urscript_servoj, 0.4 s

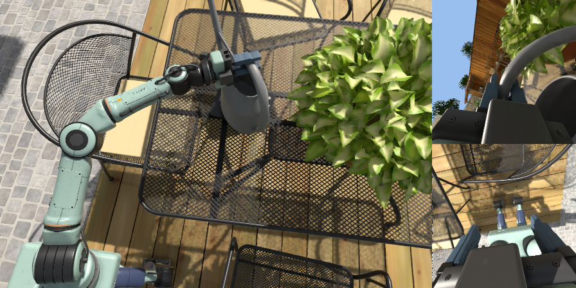R joints -46 24 5 55 -24 109 43, 297 15 1103, 0 0 -100, 0 -100 0, 94. L joints -81 -51 -88 59 -149 -14 6, 366 768 1049, 92 38 3, 12 -20 -97, 23. Torso joints 202. Camera 333 284 1696, -6 33 -94, 99 14 -1
servoj([-0.8076, 0.4141, 0.0838, 0.9561, -0.4212, 1.9001, 0.7425]) # right
rq_move(0) # right
servoj([-1.4141, -0.8829, -1.5363, 1.0350, -2.6014, -0.2441, 0.1122]) # left
rq_move(192) # left
set_torso([0.202])

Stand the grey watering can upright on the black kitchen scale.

servoj([-0.8081, 0.4138, 0.0839, 0.9578, -0.4213, 1.8993, 0.7434]) # right
servoj([-1.4121, -0.8864, -1.5364, 1.0371, -2.5999, -0.2445, 0.1204]) # left
rq_move(84) # left
